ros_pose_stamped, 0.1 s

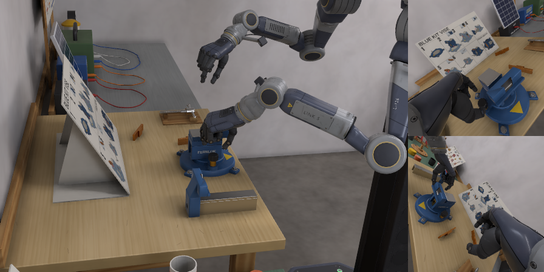R 471 -260 191, 33 8 -94, 71 63 30, 26, tips 15 18 124, 15 75 126, 6 44 74, -10 40 66, -22 39 60. L 510 15 99, 5 -26 -96, -94 31 -13, 26, tips 16 -18 124, 15 -75 125, 7 -44 71, -10 -41 62, -22 -40 56. Base. Camera 823 1211 692, -21 -88 -42, -98 21 4
right_pose: {position: {x: 0.4714, y: -0.2601, z: 0.1908}, orientation: {x: 0.416, y: 0.893, z: 0.106, w: 0.135}}
right_gripper: {position: 0.0262}
right_thumb: {thumb_x: 0.0148, thumb_y: 0.0180, thumb_z: 0.1243}
right_index: {index_x: 0.0151, index_y: 0.0749, index_z: 0.1257}
right_middle: {middle_x: 0.0063, middle_y: 0.0436, middle_z: 0.0742}
right_ring: {ring_x: -0.0099, ring_y: 0.0400, ring_z: 0.0658}
right_little: {little_x: -0.0215, little_y: 0.0387, little_z: 0.0597}
left_pose: {position: {x: 0.5101, y: 0.0146, z: 0.0993}, orientation: {x: 0.575, y: -0.807, z: 0.122, w: 0.056}}
left_gripper: {position: 0.0264}
left_thumb: {thumb_x: 0.0160, thumb_y: -0.0182, thumb_z: 0.1241}
left_index: {index_x: 0.0148, index_y: -0.0751, index_z: 0.1253}
left_middle: {middle_x: 0.0067, middle_y: -0.0442, middle_z: 0.0712}
left_ring: {ring_x: -0.0103, ring_y: -0.0405, ring_z: 0.0619}
left_little: {little_x: -0.0216, little_y: -0.0396, little_z: 0.0558}
base: {forward: 0.0000, left: 0.0000, turn_left: 0.000}

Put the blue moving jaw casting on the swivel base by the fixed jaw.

right_pose: {position: {x: 0.4712, y: -0.2601, z: 0.1910}, orientation: {x: 0.416, y: 0.893, z: 0.106, w: 0.135}}
right_gripper: {position: 0.0265}
right_thumb: {thumb_x: 0.0142, thumb_y: 0.0182, thumb_z: 0.1243}
right_index: {index_x: 0.0149, index_y: 0.0748, index_z: 0.1257}
right_middle: {middle_x: 0.0061, middle_y: 0.0438, middle_z: 0.0737}
right_ring: {ring_x: -0.0099, ring_y: 0.0400, ring_z: 0.0657}
right_little: {little_x: -0.0213, little_y: 0.0387, little_z: 0.0597}
left_pose: {position: {x: 0.5104, y: 0.0146, z: 0.1383}, orientation: {x: 0.603, y: -0.786, z: 0.124, w: 0.051}}
left_gripper: {position: 0.0266}
left_thumb: {thumb_x: 0.0157, thumb_y: -0.0182, thumb_z: 0.1241}
left_index: {index_x: 0.0148, index_y: -0.0757, index_z: 0.1252}
left_middle: {middle_x: 0.0057, middle_y: -0.0435, middle_z: 0.0742}
left_ring: {ring_x: -0.0103, ring_y: -0.0405, ring_z: 0.0640}
left_little: {little_x: -0.0218, little_y: -0.0399, little_z: 0.0570}
